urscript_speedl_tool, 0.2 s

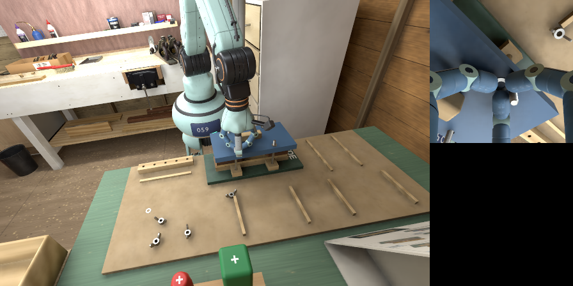R 31 400 476, 0 100 0, -91 0 -42, 10, tips 0 -13 133, 11 6 133, -11 6 133. Base. Camera 522, -7 61 79, 99 11 0

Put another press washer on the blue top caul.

speedl(in_tool([0.000, 0.000, -0.023, 0.00, 0.00, 0.00]), a=5)
rq_move(255)
set_thumb([0.000, 0.000, 0.000])
set_index([0.000, 0.000, 0.000])
set_middle([0.000, 0.000, 0.000])
set_base([0.000, 0.000, 0.00])
